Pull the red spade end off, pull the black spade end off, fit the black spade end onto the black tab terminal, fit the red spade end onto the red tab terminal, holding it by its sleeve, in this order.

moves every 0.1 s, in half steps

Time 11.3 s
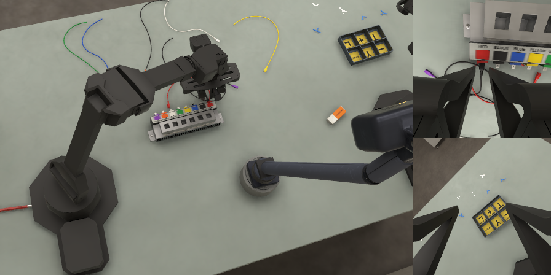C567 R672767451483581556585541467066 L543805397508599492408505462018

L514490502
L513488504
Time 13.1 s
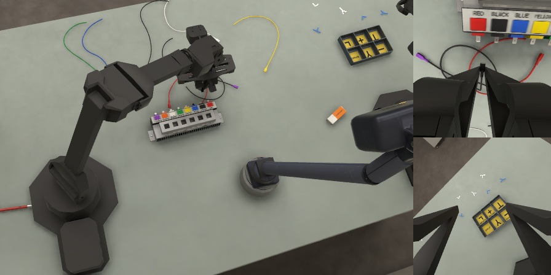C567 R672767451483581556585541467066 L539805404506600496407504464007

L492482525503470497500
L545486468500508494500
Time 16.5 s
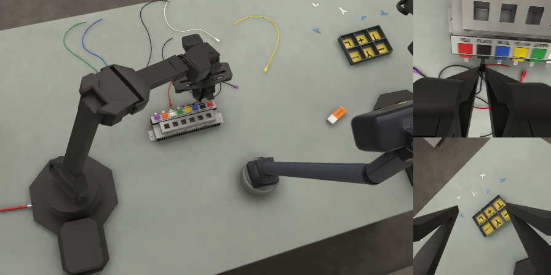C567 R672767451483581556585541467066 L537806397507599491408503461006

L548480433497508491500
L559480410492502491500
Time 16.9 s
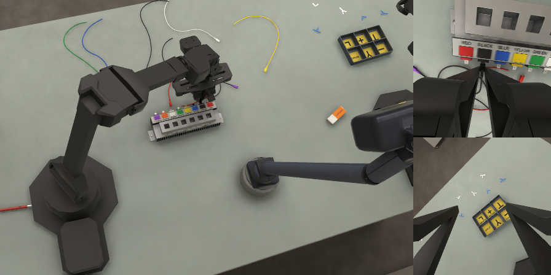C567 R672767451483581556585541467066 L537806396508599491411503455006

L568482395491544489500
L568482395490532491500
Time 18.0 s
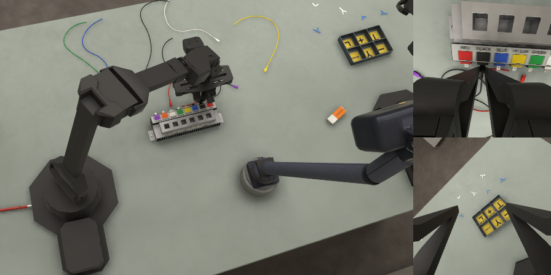C567 R672767451483581556585541467066 L538806395508599491408504462007

L493490529
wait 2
L498490520505498497500
L504492514505500497512
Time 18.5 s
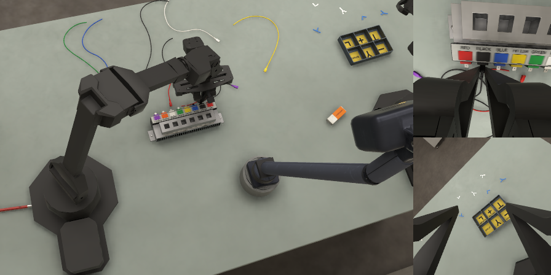C567 R672767451483581556585541467066 L538806395508599491408504462006

L505492512
hold
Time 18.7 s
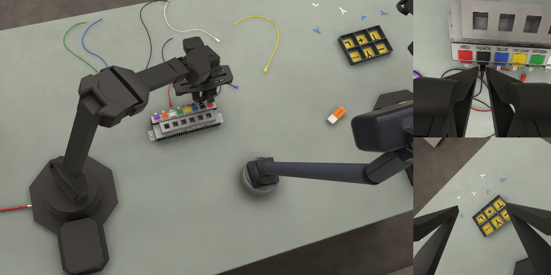C567 R672767451483581556585541467066 L538806396508599492408504462015

L506490508503500497500
L504486508
L498470508504502495500
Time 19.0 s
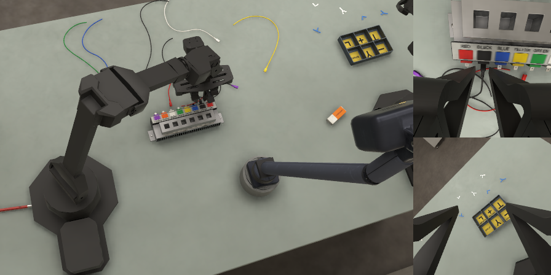C567 R672767451483581556585541467066 L538806396508599492408505462018

L489452507507504490500
L476446509515506484500
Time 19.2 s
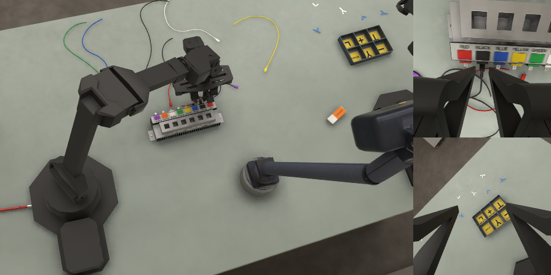C567 R672767451483581556585541467066 L538805395508599492407505463018

L463448512524508476500
L452462512530510472500
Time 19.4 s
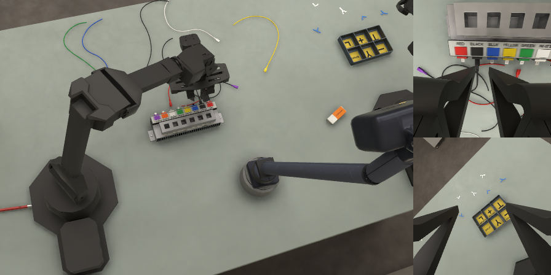C567 R672767451483581556585541467066 L535802396513599496406510466018

L445472510533514468500
L438480510535514467500
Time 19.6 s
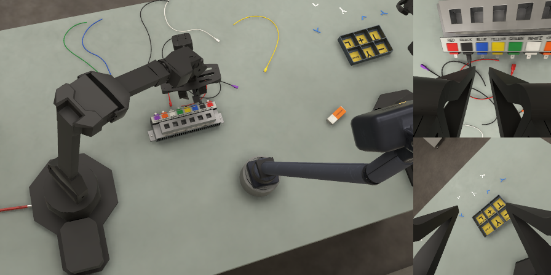C567 R672767451483581556585541467066 L531801396520598502406520472018

L437484508537514468500
L439492508534512471500
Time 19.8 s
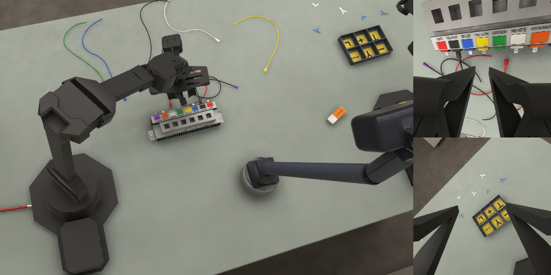C567 R672767451483581556585541467066 L526801396528595510407530479018

L445500508529510475500
L461520511515506486500
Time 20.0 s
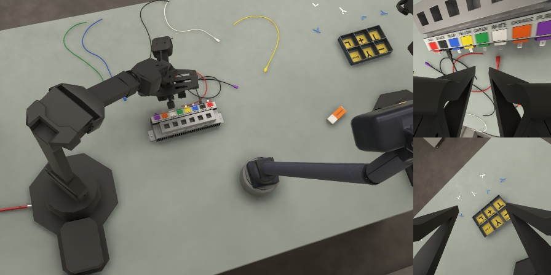C567 R672767451483581556585541467066 L522802396533593514408535484018

L478534510502502494500
L491534508494500500500
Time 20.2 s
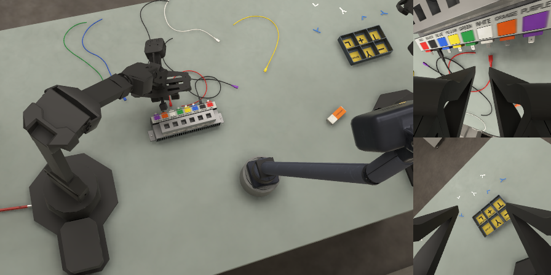C567 R672767451483581556585541467066 L519803397537591517409539488018

L497530503493498502500
L499514504496498501500
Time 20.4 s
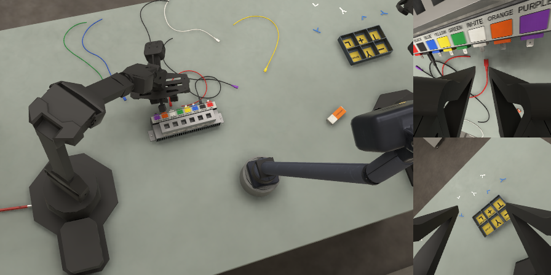C567 R672767451483581556585541467066 L518808396536592514408538487018

hold
hold
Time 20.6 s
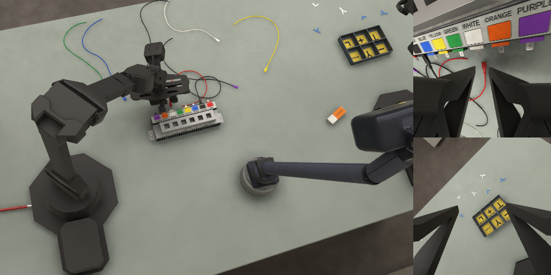C567 R672767451483581556585541467066 L518809396536593513408537486018

hold
L503496511494494498497
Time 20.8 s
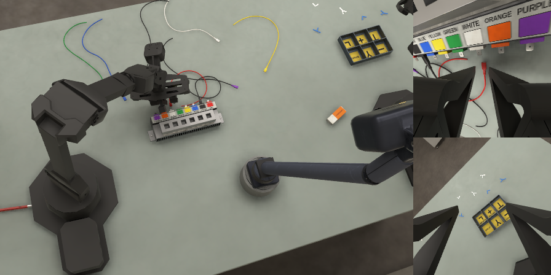C567 R672767451483581556585541467066 L518809396536593513408537486018

L502500513487488496494
L504502516481484494500
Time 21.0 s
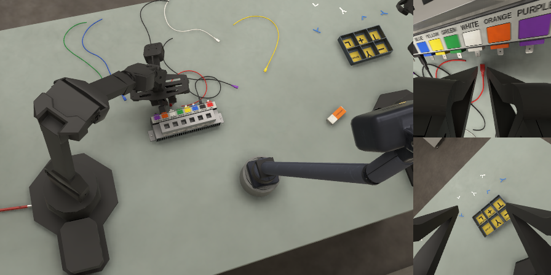C567 R672767451483581556585541467066 L518810396535593509409536482012

L503500518481484494500
L503498518485486495500
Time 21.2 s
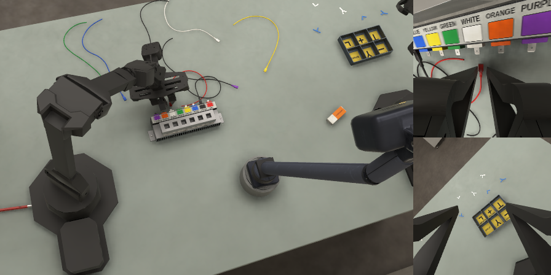C567 R672767451483581556585541467066 L518811396536593505410536476012

L505496516489488496500
L504496516
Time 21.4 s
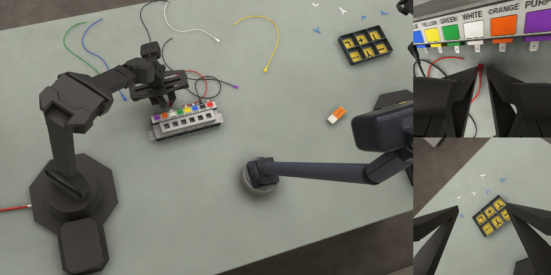C567 R672767451483581556585541467066 L518811397536593502411535472013

L502496513499496497500
L502496513503498499497
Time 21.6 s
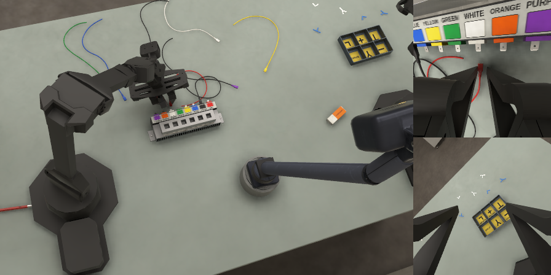C567 R672767451483581556585541467066 L518811397536593502411535472013

hold
L503496511503500499489
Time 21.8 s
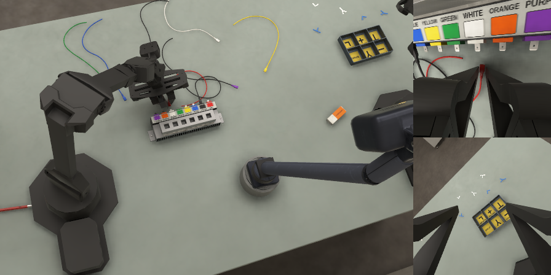C567 R672767451483581556585541467066 L517812397536593501411535471007

hold
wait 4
L506468514505500497500
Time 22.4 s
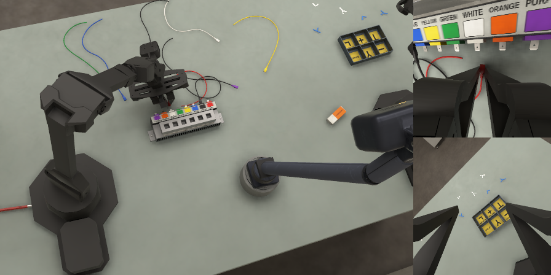C567 R672767451483581556585541467066 L518812397536593501411535472007

L510442516507500498500
L528418517508498500500
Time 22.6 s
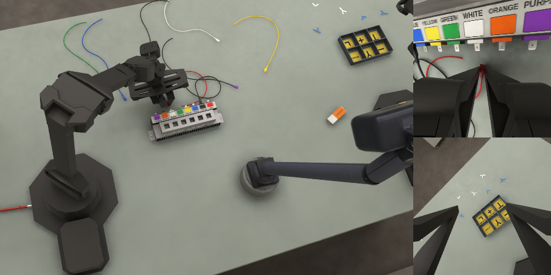C567 R672767451483581556585541467066 L517811397536593500411534471006

L555406519506494506500
L591420516501492517500
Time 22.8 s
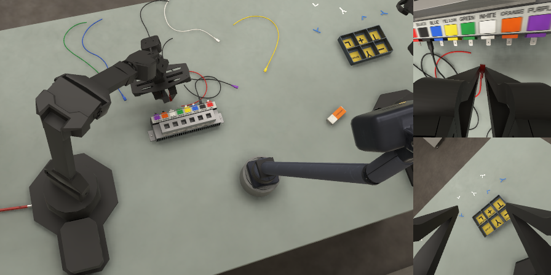C567 R672767451483581556585541467066 L518806398535594502411534469006

L621438516498488527500
L628466519496492526500
